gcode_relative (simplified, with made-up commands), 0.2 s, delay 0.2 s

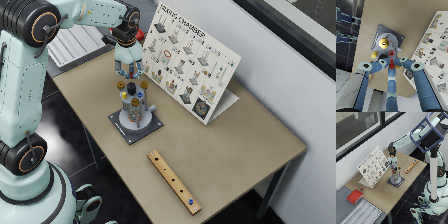R 393 128 239, 0 -1 -100, 100 -9 0, 10, tips 0 -13 147, 12 6 146, -11 7 147. Base. Camera -9 -684 1235, 33 49 -81, 82 -57 -1

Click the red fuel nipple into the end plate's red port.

G91 G1 X0.0 Y0.0 Z0.0 A0.0 B0.0 C0.0 S0.0
M100 (thumb) 0.0 -2.9 1.2
M100 (index) 2.0 1.0 2.0
M100 (middle) -2.0 1.0 2.0
